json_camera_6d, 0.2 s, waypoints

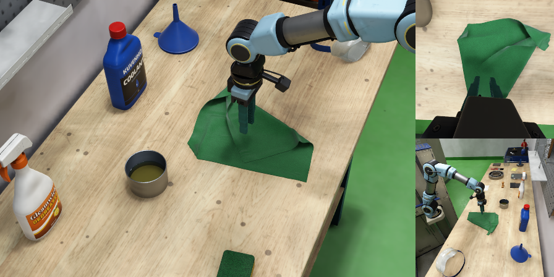R 90 -34 1466, 4 66 75, 47 -68 57, 23. Camera 1164, -4 -66 -75
{"arm": {"position": [0.090, -0.034, 1.466], "rotation": [-0.883, -0.324, 0.339, 0.466, -0.677, 0.570], "gripper": 0.023}}

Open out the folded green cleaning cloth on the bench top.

{"arm": {"position": [0.090, -0.023, 1.462], "rotation": [-0.864, -0.350, 0.361, 0.501, -0.663, 0.557], "gripper": 0.023}}
